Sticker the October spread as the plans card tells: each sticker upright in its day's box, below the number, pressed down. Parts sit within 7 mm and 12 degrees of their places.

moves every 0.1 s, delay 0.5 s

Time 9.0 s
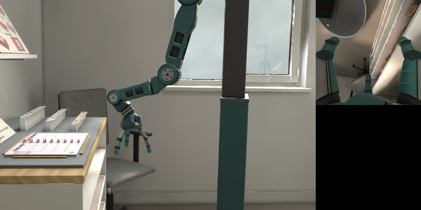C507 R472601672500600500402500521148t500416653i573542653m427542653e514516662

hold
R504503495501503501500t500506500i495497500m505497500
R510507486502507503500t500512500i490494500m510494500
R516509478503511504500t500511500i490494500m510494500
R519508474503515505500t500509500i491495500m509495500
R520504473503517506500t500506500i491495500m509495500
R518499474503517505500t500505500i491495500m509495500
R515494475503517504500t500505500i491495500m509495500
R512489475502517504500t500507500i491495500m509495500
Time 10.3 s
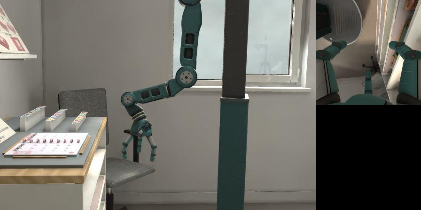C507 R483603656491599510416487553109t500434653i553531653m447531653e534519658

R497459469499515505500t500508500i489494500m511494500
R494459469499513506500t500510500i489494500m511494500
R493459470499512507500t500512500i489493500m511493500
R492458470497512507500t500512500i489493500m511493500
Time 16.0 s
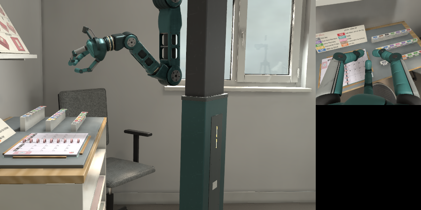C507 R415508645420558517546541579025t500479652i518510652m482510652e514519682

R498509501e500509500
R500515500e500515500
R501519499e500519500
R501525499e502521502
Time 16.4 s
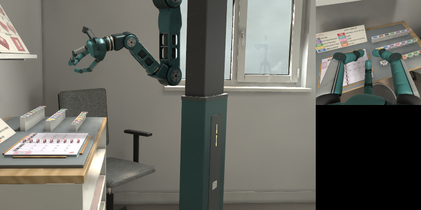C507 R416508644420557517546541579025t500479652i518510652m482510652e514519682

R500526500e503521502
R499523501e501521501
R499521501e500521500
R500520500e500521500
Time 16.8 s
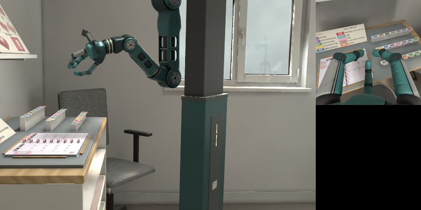C507 R415513645420557517546541579025t500479652i518510652m482510652e514524682

R501521499e500521500
R501521500e500521500
R500521500e500521500
R500520500e500520500
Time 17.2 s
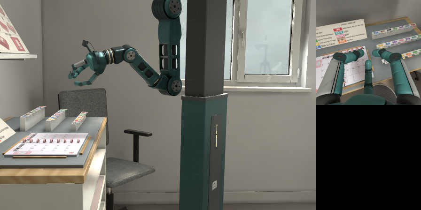C507 R415523645420557517546541579025t500479652i518510652m482510652e515533683

R500519500e499520499
R500519500e499521499
R500521500e500521500
R500521500e500521500
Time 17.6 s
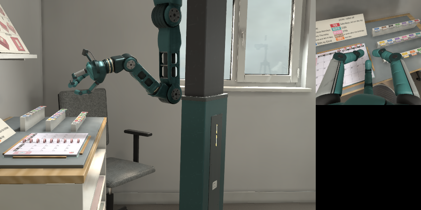C507 R416532645420557517546541579025t500479652i518510652m482510652e515542683

R500520501e500521500
R500517500e498521499
R500514500e496520497
R500507500e497512498
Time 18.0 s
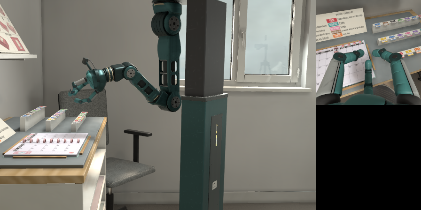C507 R416541645420557517546541579025t500479652i518510652m482510652e515551683

hold
R500500500
hold
hold
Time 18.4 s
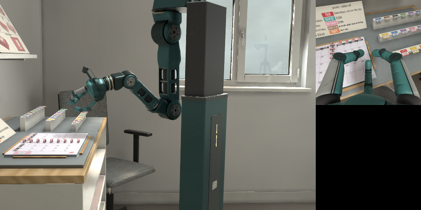C507 R416549645420557517546541579025t500479652i518510652m482510652e514560682

hold
R500506513502495499500
R500510527503490498500
R501511535503487497500
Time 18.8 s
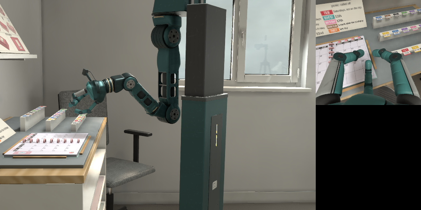C507 R416550645420557517546541579025t500479652i518510652m482510652e514561682

R501511536504486497500
R500513536504485497500
R499514537504484497500
R499514534504485498500
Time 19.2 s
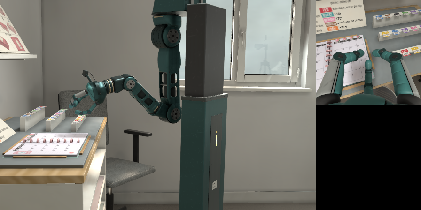C507 R415553650420558513541538583025t500479652i518510652m482510652e519561684

R500515527503488499500
R500518518502493499500
R500520510
R500515504
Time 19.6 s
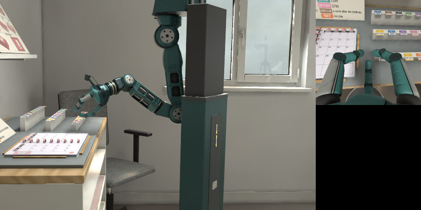C507 R416558666421562499523532592025t500479652i518510652m482510652e523560677

R500507501
hold
hold
R500501501
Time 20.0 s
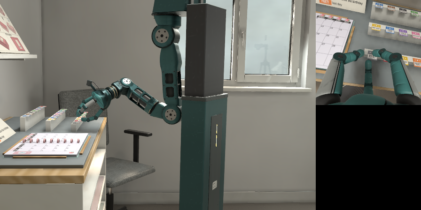C507 R416566674423563491512529595025t500479652i518510652m482510652e520561675

R499503500
R498506500
R496508500500500501500
R496507500500500502500
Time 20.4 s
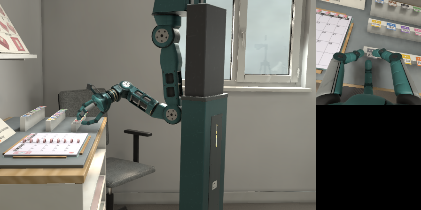C507 R416568674423563492513529595025t500479652i518510652m482510652e521561674

R496505500499500505500
R497503499499500507500
R498500500500500506500
R500495500500500505500
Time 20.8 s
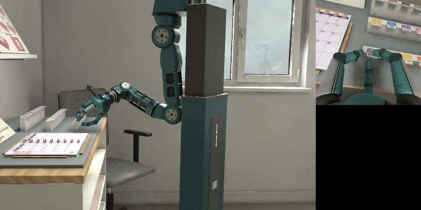C507 R415570674422562492513529595025t500479652i518510652m482510652e521561674

R500492500
R500489500
R499478498
R498470493t500502500i498499500m503499500
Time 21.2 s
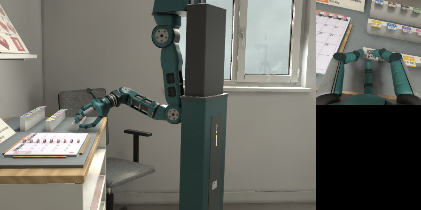C507 R414571674418556491510530595025t500479652i518510652m482510652e523560673

R494475476500500498500t500502499i497499499m503498499
R490486459500499495500t500502499
R488495450501498495500t500500501i499500500m501500500
R488501448501498495500t500501500i499499499m502499499
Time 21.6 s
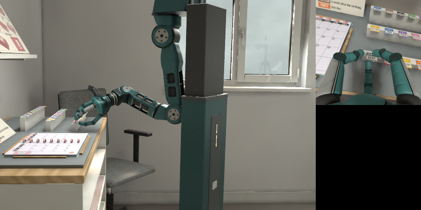C507 R414565674416554491510530595025t500479652i518510652m482511652e522560674

R488504446500499494500i499499500
R487504446500499494500t500501500i500500501m501500500
R487504447500498494500t500501500i499499500m501499500
R488504448500498494500
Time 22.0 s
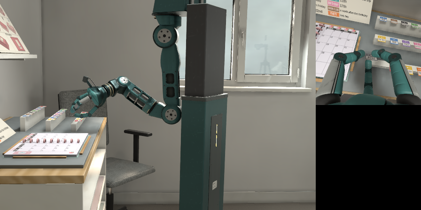C507 R410558659420559491510529595020t500481652i516509652m484509652e516561678

R488503447501499494500m500500501
R488503447501499495500t500501500i498499500m501500500
R487503447500498495500i499500500
R487503448500498494500t500501500i499499500m502499499
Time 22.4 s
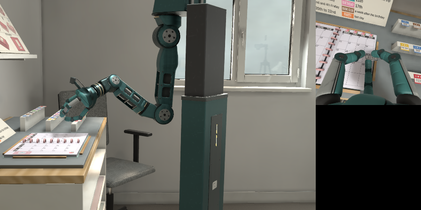C507 R404560636425566490511528595018t500482652i515509652m486508652e503561676

R488503448500498494500t500500501i502501501m499501501
R488504447500498494500
R488504448500498494500
R487503449500499495500
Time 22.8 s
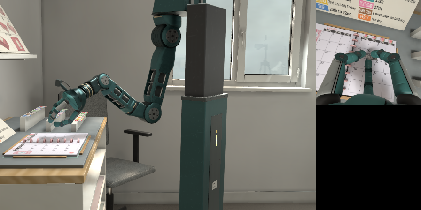C507 R399561613431572490512525596016t500483652i513508652m486508652e489558666

R489505453500499495500
R490507460500498495500
R493512473500499497500
R496515485
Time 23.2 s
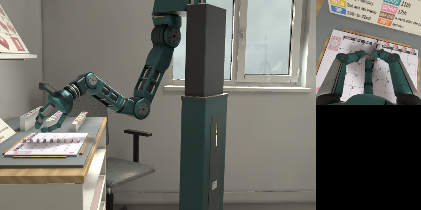C507 R393563590438578489512524596017t500483653i515509652m485508653e477550652

R499512494
hold
hold
hold
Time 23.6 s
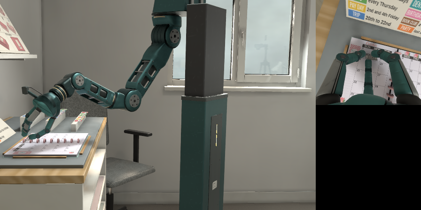C507 R389567573444582489513522597018t500483653i515509652m485508653e469541640

hold
hold
R499505500501499492500
R499510500503499483500
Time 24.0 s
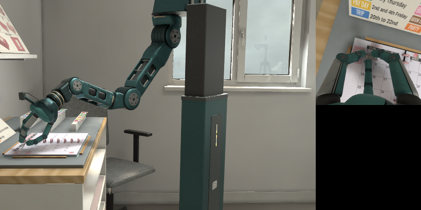C507 R388570571444582488513522597018t500483653i515509652m485508653e469541640

R499510500503500480500
R500509500503500480500
R500506500503500481500
R499503500503500482500
R498502500503500483500
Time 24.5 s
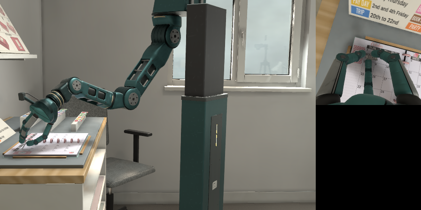C507 R388571571450586489514520597018t500483653i515509652m485508653e465537638

R498502499502500485500
R497500500501500492500t500496500i503502500m497502500
R495496501500501503500
R493495501498502512500
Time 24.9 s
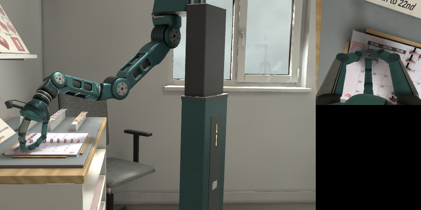C507 R389575571477597493518511598018t500483653i515509652m485508653e455524634

R491498501498504516500
R489502502498504515500
R492507501499503509500
R496509501
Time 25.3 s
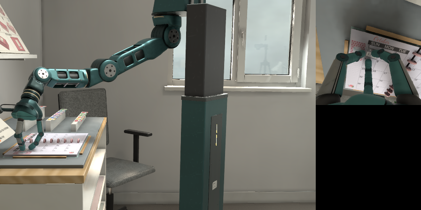C507 R388575571493600495520506598021t500481653i516509652m484509653e448514632

hold
R499506501
Rm496502502
R499505501m495503503
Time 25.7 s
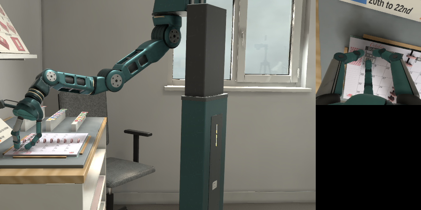C507 R383575572472596494523513596025t500479653i518510652m482510653e454524634

hold
Rm494503503
R499501503m494504504
R499489509m493504504
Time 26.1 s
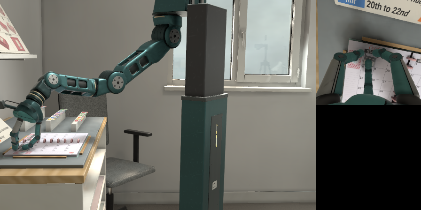C507 R383575572471596494523513596023t500479653i518510652m485509651e454524634

R500479519500501501500m493504503
R501480534500501504500m499501500
R503488547500500507500m502499499
R502493553500500508500m503498498
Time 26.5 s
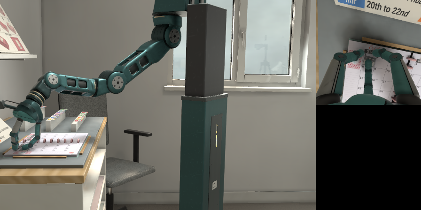C507 R383575572471596494523513596023t500479653i518510652m484509651e455524634

R501495554500501507500
R501496554500501507500
R501496554500500507500
R502496554501500507500
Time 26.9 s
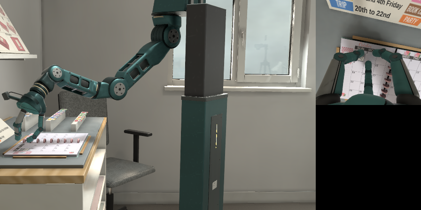C507 R383568585466594494523515596027t500479653i518510652m479512654e459535643

R502495554501501507500
R501495553500501506500
R501496553500501506500
R501496553500501507500
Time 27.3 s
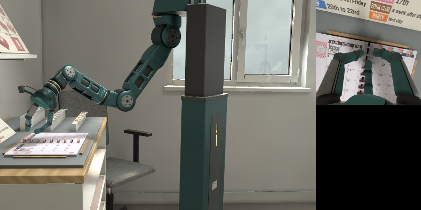C507 R384566609455589493522518596026t500479653i518510652m481511652e466546656

R502496554500500507500
R501495554500500507500
R501495553500501507500
R501496553500501507500
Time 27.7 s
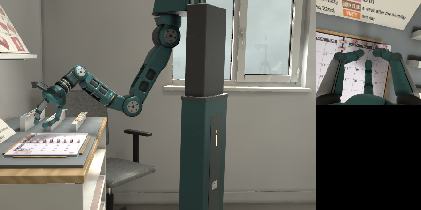C507 R385563632446584494521520596026t500479653i518510652m481511652e473553668

R501496553500501507500
R501495554500501507500
R502496554500501507500
R502496553500501507500
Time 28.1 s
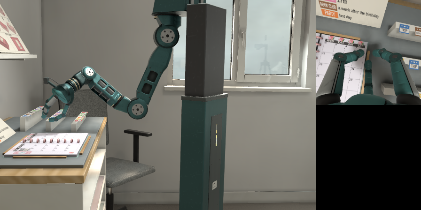C507 R386561655437578494519523595026t500479653i518510652m481511652e480556677

R501497551500501507500
R500501543501500506500
R500507534501500505500
R501514521
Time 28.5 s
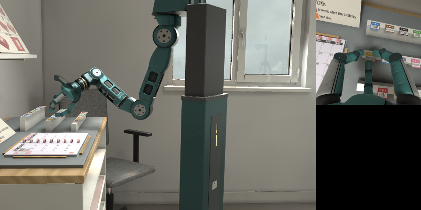C507 R386559678429570494517525595026t500479653i518510652m481511652e485557685

R501517511
R500511504
hold
hold
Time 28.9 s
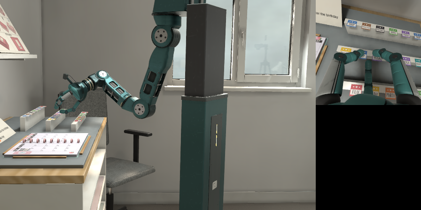C507 R387559697423563494515527595026t500479653i518510652m481511652e486557690

hold
R498503499
R497507499
R496508499500501501500
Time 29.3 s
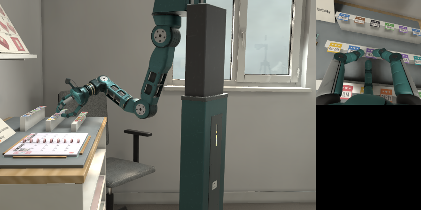C507 R387564700422563495515526595026t500479653i518510652m481511652e488558691

R496507499499501502500
R496505499499500505500
R497503500500499507500
R498499501500500507500
R500496501499500505500
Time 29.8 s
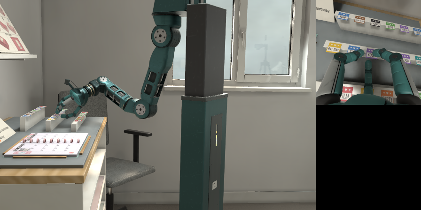C507 R386565700422563495515526595026t500479653i518510652m481511652e488558690

R501493500
R500488499500500501500
R500478497
R500470492t500504499i498499500m502499500
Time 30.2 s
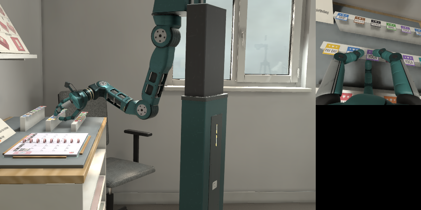C507 R384567700418557495513528595026t500479653i518510652m481511652e490558689

R501476475500500497500t500503499i497499499m502499499
R501487457501499495500t500503499i497498499m503498499
R501497448501499495500t500499500i499500500m501500500
R502502445501499495500t500501500i498499500m502499500
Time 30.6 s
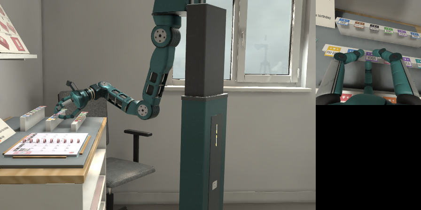C507 R384563700416554494512529595026t500479653i518510652m481511652e489558690

R502504445500499495500
R502505446500498495500i499500500m501500500
R502505446500498495500t500501499i498499499m502499499
R502504446500499495500
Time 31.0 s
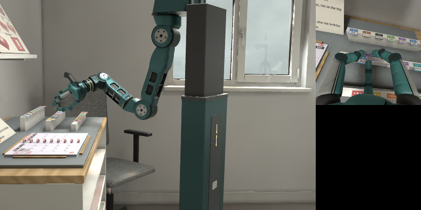C507 R385554687419558494513528595020t500482652i516509652m484510652e488558686

R502505445501499495500t500500501i499500500m500500501
R502505445501498495500t500501500i499499500m501500500
R501504446500498495500
R502505446500499495500t500499501i502501501m500500501
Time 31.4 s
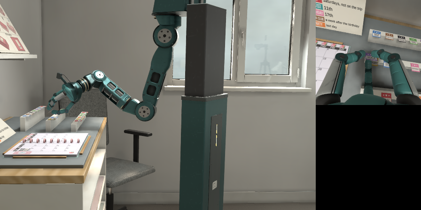C507 R385557663424564494514526596018t500483652i514508652m485509652e488559679

R502505446500499495500t500499501
R502504445500498495500i502501501
R502504446500498495500
R502504446500499495500
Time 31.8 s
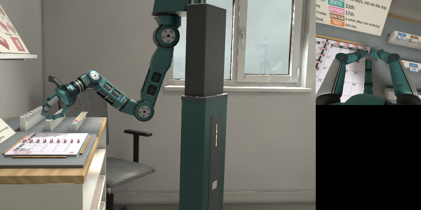C507 R386559639429570493514524596016t500484652i513508651m485508652e483557672

R502505446500499495500
R501505446500498496500
R501506451500498495500
R502507459500499495500
